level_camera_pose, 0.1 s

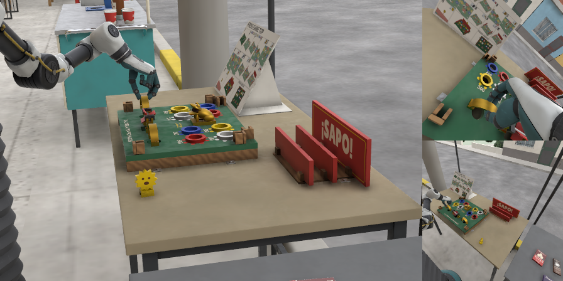R -231 483 1956, 0 100 0, 98 0 19, 17, tips 15 29 124, 23 60 126, 6 61 125, -10 43 56, -22 42 51. Base. Camera 600, -1 31 95, 100 4 0
R442621739500600500598500519017t500500500i500500500m500500500r500500500l500500500 B500500500

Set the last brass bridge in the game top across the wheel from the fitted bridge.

R442622739501600501599499517002t503521493i498486495m500493497
